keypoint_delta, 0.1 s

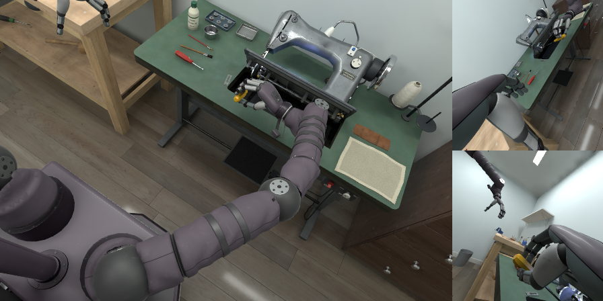R 155 763 644, -69 58 42, -38 -80 47, 16, tips 14 24 140, 21 56 140, 4 55 140, -13 52 136, -27 53 121. L -351 622 742, 0 100 0, -87 0 -49, 114, tips 15 25 137, 21 -109 140, 4 -110 141, -13 -110 136, -28 -109 119. Camera 1646, 12 87 48, 99 -14 0

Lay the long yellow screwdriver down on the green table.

R500499502495488507506512493t500532489i499484493m500487493r501495498l500500500 L500500500t500500501i500500500m500500500r500500500l500498499
